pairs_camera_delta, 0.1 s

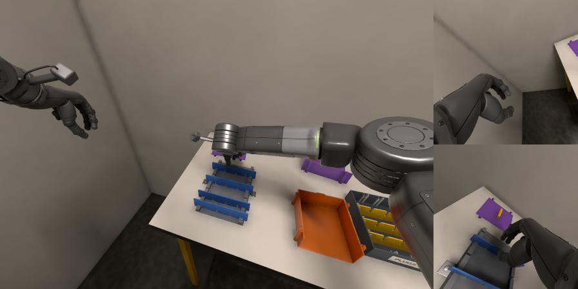R 53 61 628, 5 74 67, 31 -65 70, 23, tips 15 28 124, 24 66 126, 6 66 125, -10 40 66, -22 39 60. L -348 -40 437, 0 74 67, 15 67 -73, 23, tips 15 -28 124, 24 -65 125, 6 -65 125, -10 -40 66, -22 -39 60. Base. Camera 497, -1 -80 -60

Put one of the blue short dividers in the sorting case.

R: position x=+0 y=+11 z=+8 rotation rx=-0.1 ry=-0.3 rz=+0.4 grip=-9 thumb thumb_x=+0 thumb_y=+5 thumb_z=+0 index index_x=+0 index_y=-6 index_z=+0 middle middle_x=+1 middle_y=-5 middle_z=+0 ring ring_x=+0 ring_y=+0 ring_z=+0 little little_x=+0 little_y=+0 little_z=-1 | L: position x=+0 y=+0 z=+0 thumb thumb_x=+0 thumb_y=+0 thumb_z=+0 index index_x=-1 index_y=+0 index_z=+0 middle middle_x=+0 middle_y=+0 middle_z=+0 little little_x=+1 little_y=+0 little_z=+0 | base forward=+0 left=+0 turn_left=+0.0
